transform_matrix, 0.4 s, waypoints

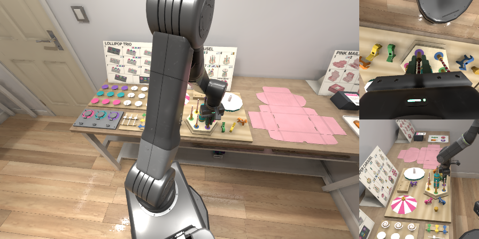R 276 -358 91, 0 0 -100, 26 97 0, 13. Camera -99 -31 685, 59 -24 -77, -38 -92 0
matrix: -0.967 0.256 -0.005 0.276 0.256 0.967 -0.003 -0.358 0.004 -0.004 -1.000 0.091; gripper: 0.013

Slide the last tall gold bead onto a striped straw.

matrix: -0.967 0.256 -0.005 0.276 0.256 0.967 -0.004 -0.357 0.004 -0.005 -1.000 0.091; gripper: 0.024
